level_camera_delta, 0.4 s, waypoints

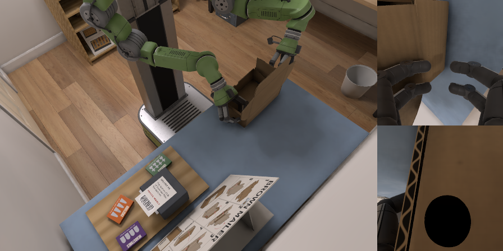R 115 917 571, 46 67 -59, 74 7 67, 5, tips 18 -8 128, 18 13 126, -18 12 128, -18 -9 129. L 284 881 755, -32 74 -59, 54 66 52, 25, tips 18 20 130, 18 -20 130, -18 -20 131, -18 21 130. Base. Camera 939, -8 85 52, 100 9 0

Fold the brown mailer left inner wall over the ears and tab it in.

R497511498497499499495t500509493i500488493m500482488r500518487 L468500468500500500501t500501500i500499501m500500499r500501500 B500500500
